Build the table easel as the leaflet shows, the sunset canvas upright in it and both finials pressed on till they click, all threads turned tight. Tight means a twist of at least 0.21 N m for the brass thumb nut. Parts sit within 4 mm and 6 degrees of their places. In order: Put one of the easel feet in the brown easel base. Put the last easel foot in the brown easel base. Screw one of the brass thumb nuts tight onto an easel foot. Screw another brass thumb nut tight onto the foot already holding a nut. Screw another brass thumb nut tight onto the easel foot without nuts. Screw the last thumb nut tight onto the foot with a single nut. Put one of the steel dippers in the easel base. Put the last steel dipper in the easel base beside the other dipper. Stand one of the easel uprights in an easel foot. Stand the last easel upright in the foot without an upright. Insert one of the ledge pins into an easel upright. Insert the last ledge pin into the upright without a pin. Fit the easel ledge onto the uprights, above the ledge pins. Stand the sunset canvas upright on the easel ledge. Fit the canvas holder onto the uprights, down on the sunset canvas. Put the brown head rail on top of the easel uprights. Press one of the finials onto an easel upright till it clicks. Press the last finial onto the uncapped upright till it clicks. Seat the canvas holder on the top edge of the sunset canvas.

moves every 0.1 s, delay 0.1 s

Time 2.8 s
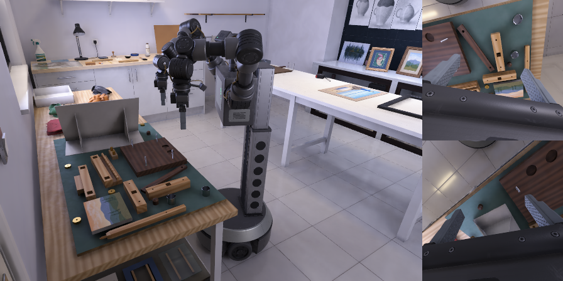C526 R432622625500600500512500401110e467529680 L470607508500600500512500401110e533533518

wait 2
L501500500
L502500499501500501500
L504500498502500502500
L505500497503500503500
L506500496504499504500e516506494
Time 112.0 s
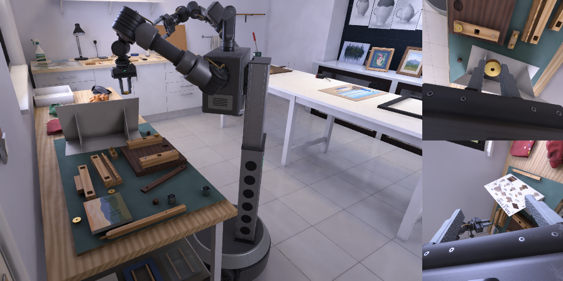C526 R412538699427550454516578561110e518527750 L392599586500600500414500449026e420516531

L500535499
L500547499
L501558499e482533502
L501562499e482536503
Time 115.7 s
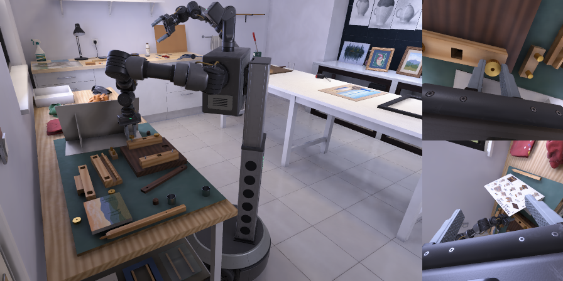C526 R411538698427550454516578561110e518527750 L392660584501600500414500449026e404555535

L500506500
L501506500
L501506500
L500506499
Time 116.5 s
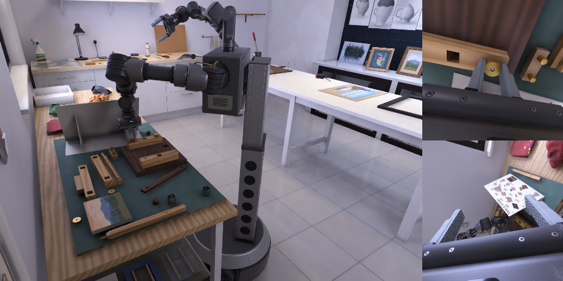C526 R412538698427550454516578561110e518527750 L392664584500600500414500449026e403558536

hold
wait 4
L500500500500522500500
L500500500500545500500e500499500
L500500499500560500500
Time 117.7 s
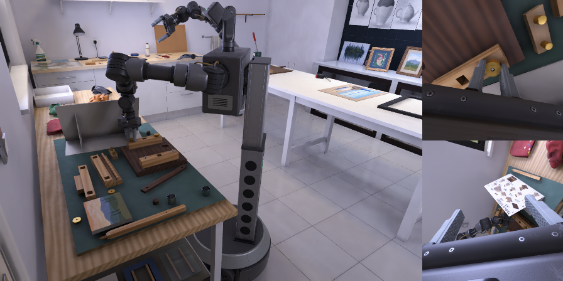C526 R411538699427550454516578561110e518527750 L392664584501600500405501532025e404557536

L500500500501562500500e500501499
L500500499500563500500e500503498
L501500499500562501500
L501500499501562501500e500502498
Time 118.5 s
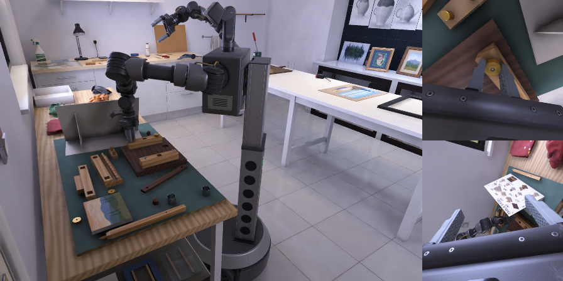C526 R411538699427550454516578561110e518527750 L392664584500600500537500593025e404557537

L500500499501562500500e500501498
L500500499500563500500
L500500499500563500500e499505496
L500500499500562500500
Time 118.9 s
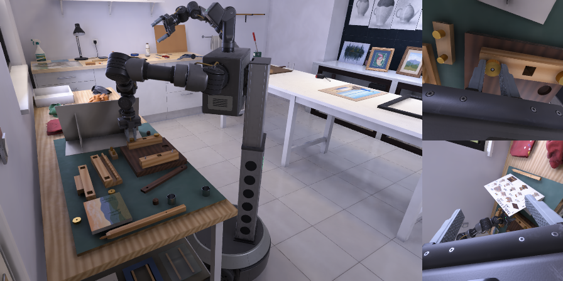C526 R412538699427550454516578561110e518528750 L392664585500600500593500537025e404557537

L500500499501562500500e500501498
L500500499501563500500e500500499
L500500499500562500500
L500500499500563500500
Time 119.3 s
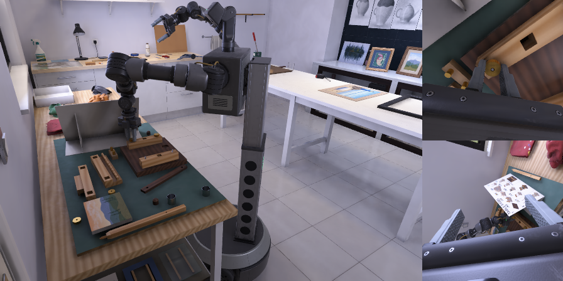C526 R412538699427550454516578561110e518528750 L392664585500600500591500458025e404557536

L500500499500559500500
L500500499500540500500
L500500499500518500500
hold
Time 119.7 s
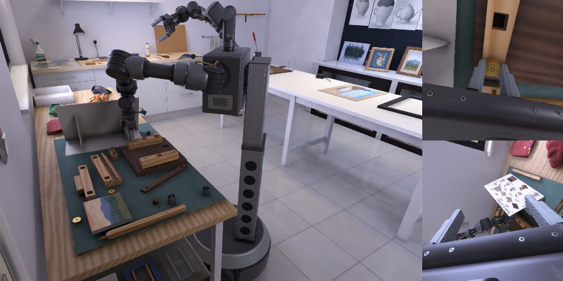C526 R412538699427550454516578561110e518527750 L392664584501600500540500408025e404555538

hold
hold
L500500499500500500510
hold
hold
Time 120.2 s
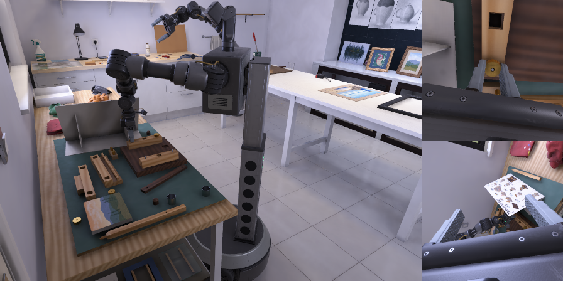C526 R412538699427550454516578561110e518527750 L392664584501600500536500407027e404555538

hold
hold
hold
L500500501500488500500
L500500501500467500500
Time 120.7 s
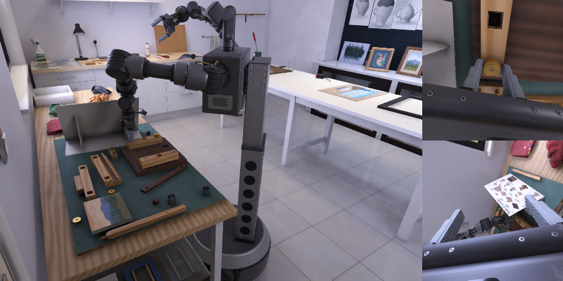C526 R411538698427550454516578561110e518527750 L392664584501600500536500407035e404555538

L500500500500449500500
L500500499500442500500e499510493
L500500499500441500500
L500500500500440500500
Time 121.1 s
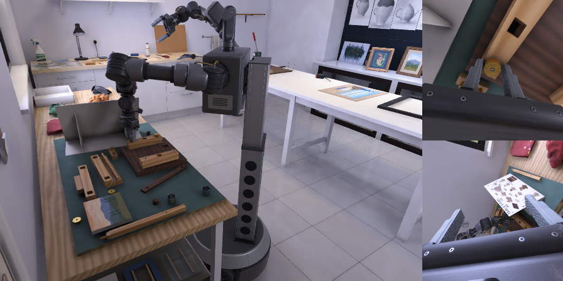C526 R411538698427550454516578561110e518527750 L392664584500600500585500447035e403559535

L500500500499440500500
L500500499499440500500
L501500499500440500500e500511496
L501500499500440500500
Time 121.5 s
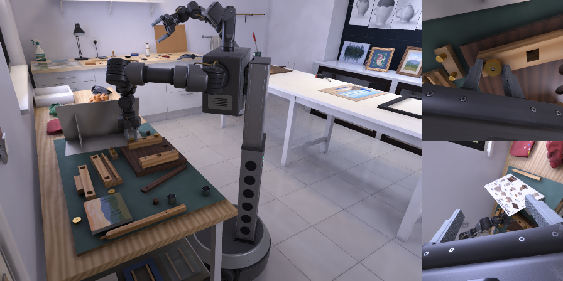C526 R412538699427550454516578561110e518527750 L392664584500600500599500513035e403562534

L500500500500439500500
L500500500500439500500
L500500500500439500500e500509496
L500500500500440500500
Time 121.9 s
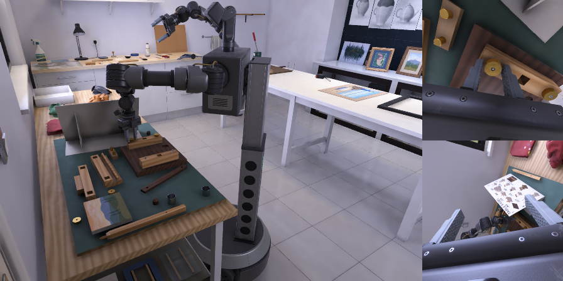C526 R412538698427550454516578561110e518527750 L392664584500600500552500586035e403568531

L500500500500440500500
L500500501500440500500
L500500500500440499500e499502500
L500500500500440499500
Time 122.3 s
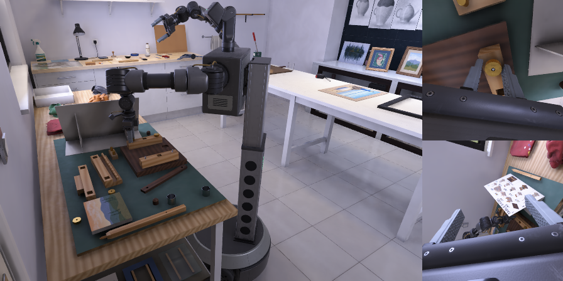C526 R412538698427550454516578561110e518527750 L393664584500600500486500599035e403570530

L500500500500439500500e500499500
Re501501500 L501501500499440500500e500498501
L500500500499440500500
Re501499500 L500499500500440500500e500501500
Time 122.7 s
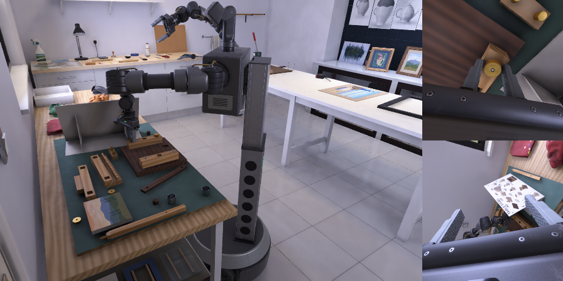C526 R411538698427550454516578561110e518527750 L392664584500600500415500552035e403570530

Re500500500 L500500499500439500500e500498500
L500500500500439500500
L500500500500440499500e499499501
L500500500500440499500e500499500
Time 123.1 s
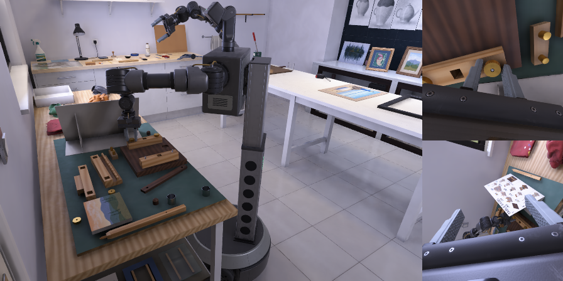C526 R411538698427550454516578561110e518527750 L392664584500600500401500486035e403570530

L500499500500440500500
L501499500500440500500e499505499
L501500499500451500482
L500500499500472500500
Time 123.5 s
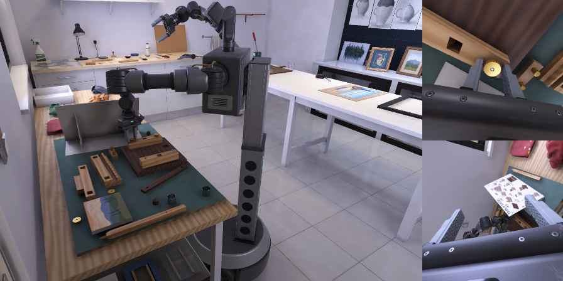C526 R411538699427550454516578561110e518527750 L392664584500600500440500420035e403571530

hold
hold
L500500499500512500500
L500500499500533500500
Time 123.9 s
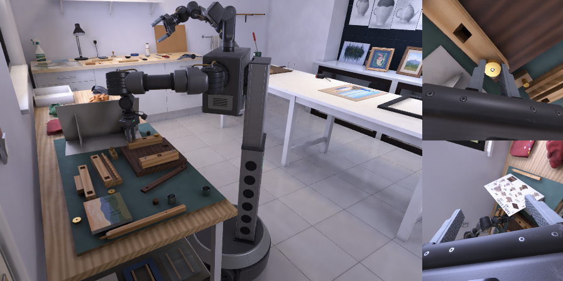C526 R412538699427550454516578561110e518527750 L393664584500600500461500408025e403572529

L500500499500551500500
L500500500500560500500e499489504
L500500500500561500500
L500500500500560500500e499487504
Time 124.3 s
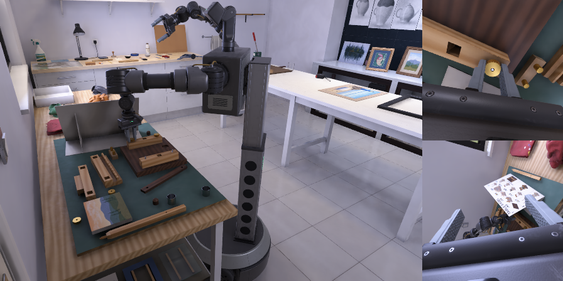C526 R412538699427550454516578561110e518527750 L393664584501600500419500441025e403570530

L500500500500560500500
L500500500500561500500
L500500500501561500500e500488504
L500500500501560500500
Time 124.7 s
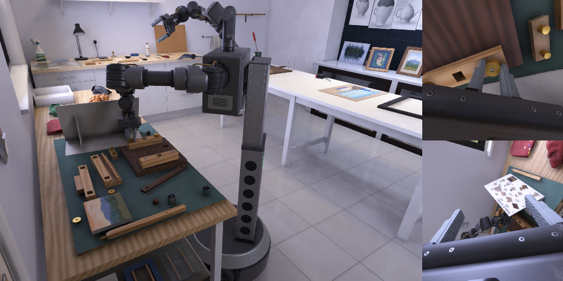C526 R411538698427550454516578561110e518527750 L392664584501600500401501516025e403566532

L500500500501560500500
L501500500500560500500e501487507
L501500500500560500500
L501501500501560500500
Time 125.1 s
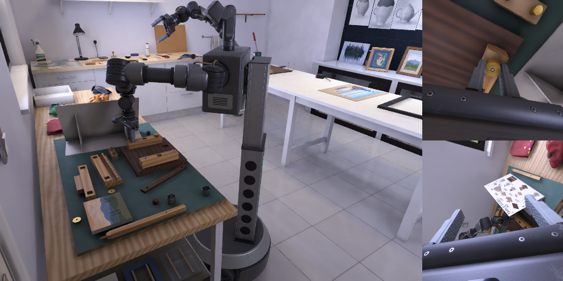C526 R411538698427550454516578561110e518527750 L392664584501600500441501581025e403561534

L501501500501560500500
L501501499501560500500e500498500
L501501499501561500500
L501501499501561500500e500502498
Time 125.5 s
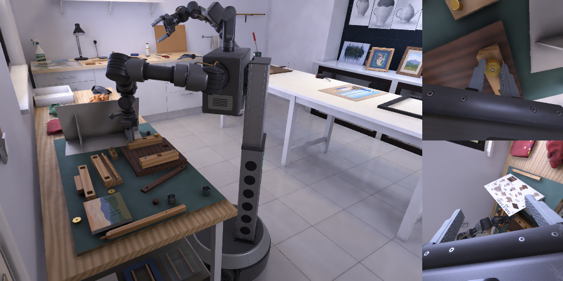C526 R412538699427550454516578561110e518527750 L392664584500600500526500597025e403558537

L501501499501560500500
L501501499501560500500e500503497
L501501499501560500500e500501499
L501501499500560500500
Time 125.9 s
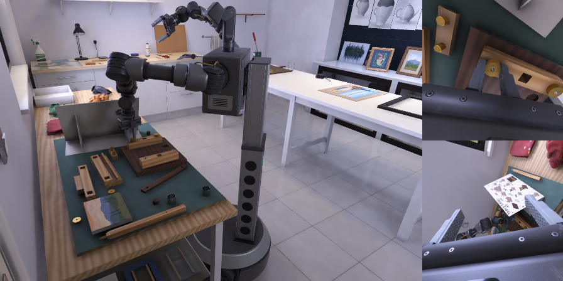C526 R411538699427550454516578561110e518527750 L392664585500600500582500558025e404557537

L501501499500560500500e500501499
L500501499500561500500
L500501499500560500500e499506496
L500501499500560500500
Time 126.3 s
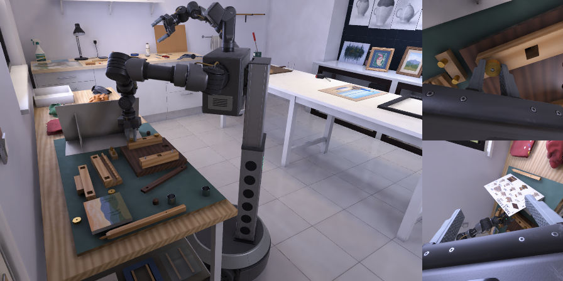C526 R411538699427550454516578561110e518527750 L392664585500600500596500474025e404557537

L500501499500560500500
L500501499500560500500
L500501499500548500500
L500501499500528500500
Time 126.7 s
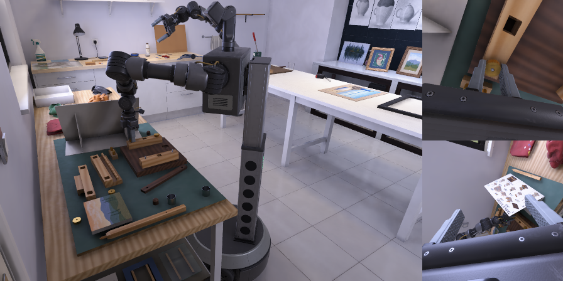C526 R412538699427550454516578561110e518527750 L393664585500600500550500413025e404555538

hold
hold
hold
L500500500500500500500
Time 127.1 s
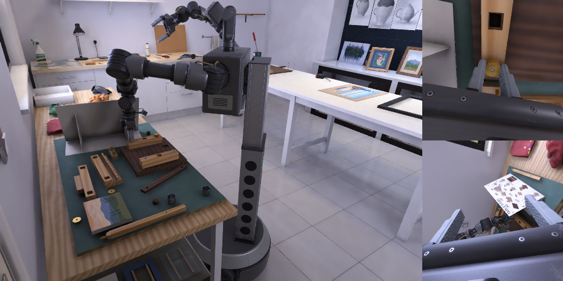C526 R412538699427550454516578561110e518527750 L393664585500600500536500407025e404554539

hold
hold
hold
L500500500500500500510
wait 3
L500500500500498500500
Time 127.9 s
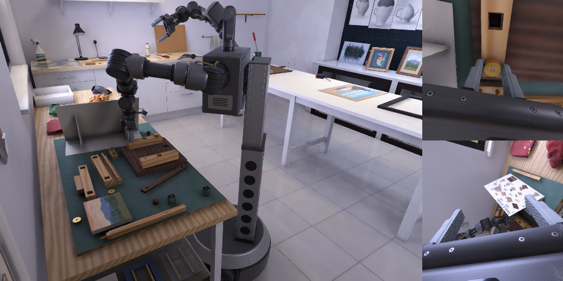C526 R411538698427550454516578561110e518527750 L393664585500600500535500407035e404554539

L500500499500481500500
L500500499500460500500
L500500499500445500500
L500501499500441500500
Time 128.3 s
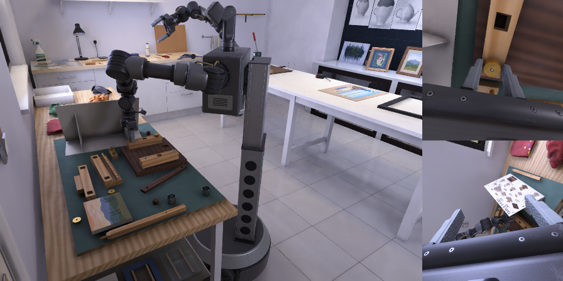C526 R412538699427550454516578561110e518527750 L393664584500600500556500417035e404556537

L500501499500440500500
L500500500500440500500
L500500500500440500500e499508494
L500500500500440500500
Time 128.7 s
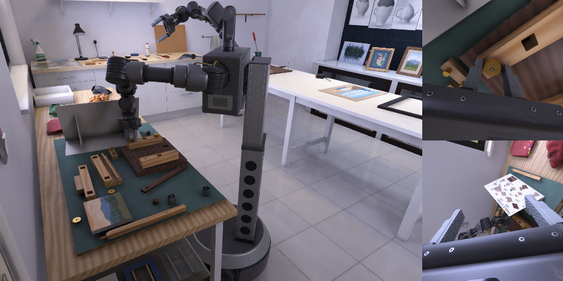C526 R411538698427550454516578561110e518527750 L392664584500600500599500490035e403562534

L500500500500440500500
L500500500500439500500
L500500500500440500500
L500500500500440500500
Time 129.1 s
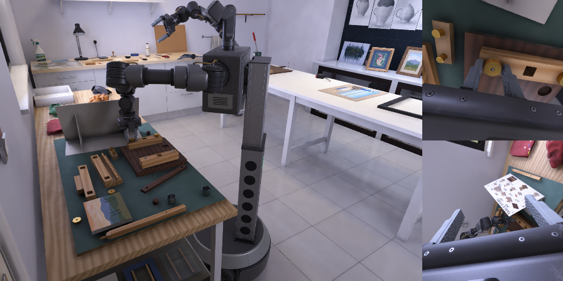C526 R411538699427550454516578561110e518527750 L392664584500600500577500563035e403566532

L500500500500439500500
L500500500500440500500e500508497
L500500500500440499500
L500500500500440499500e500504499
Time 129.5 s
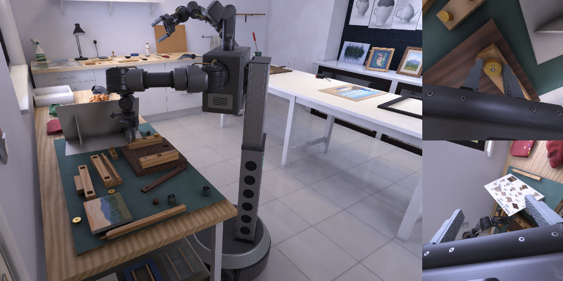C526 R412538698427550454516578561110e518527750 L392664584500600500510500600035e403570530

L500499500500440500500e499500500
L500500500499439500500
Re500502500 L501501500499440500500e500502501
L500499500500439499500e500498500
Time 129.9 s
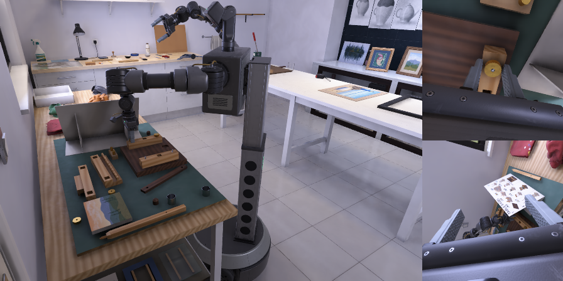C526 R412538698427550454516578561110e518527750 L392664584500600500436500577035e403571530

L500500500500440500500
L500500500500440500500e499499501
L501500500500440500500e499499501
L501500500500440499500
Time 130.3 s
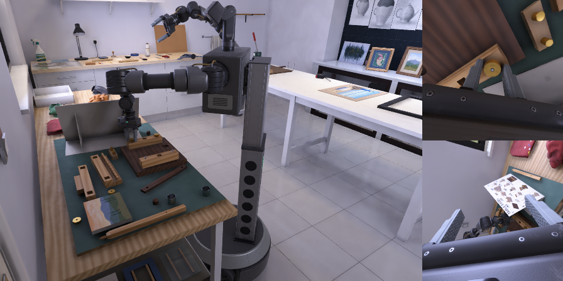C526 R411538698427550454516578561110e518527750 L392664584500600500402500519035e403571530

L500500500500440499500e500499500
L500500499500440500500e499499500
L500499499500440500500
L500499500500441500482
